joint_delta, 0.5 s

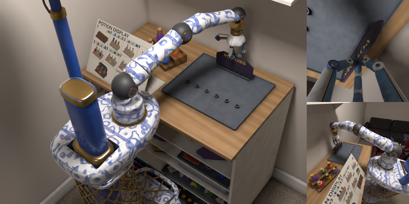R joints 8 67 -17 38 16 75 -19, 696 -150 118, 3 -1 -100, 100 1 3, 0, tips 0 -11 146, 4 4 145, -6 4 145. Torso joints 588. Base. Camera -722 -920 1409, 50 49 -71, 64 -76 -7

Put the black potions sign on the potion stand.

R499485499484497530508530t500526483i471481472m529483473 B500500500
